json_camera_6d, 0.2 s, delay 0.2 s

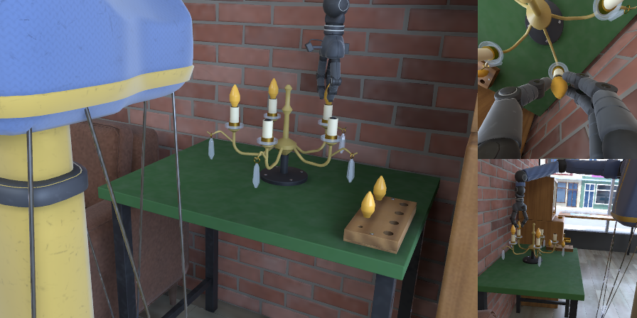R 279 -204 1480, -2 95 32, -11 -32 94, 20, tips 0 -22 176, 15 18 177, -15 24 179. Base. Camera 520, 2 -95 -32
{"arm": {"position": [0.279, -0.204, 1.480], "rotation": [-0.994, 0.013, -0.109, -0.108, -0.317, 0.942], "gripper": 0.020, "thumb": [0.000, -0.022, 0.176], "index": [0.015, 0.018, 0.177], "middle": [-0.015, 0.024, 0.179]}, "base": [0.000, 0.000, 0.000]}

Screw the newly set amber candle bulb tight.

{"arm": {"position": [0.280, -0.204, 1.480], "rotation": [-0.979, -0.087, 0.185, 0.203, -0.306, 0.930], "gripper": 0.005, "thumb": [0.000, -0.013, 0.173], "index": [0.015, 0.016, 0.177], "middle": [-0.015, 0.011, 0.175]}, "base": [0.000, 0.000, 0.000]}
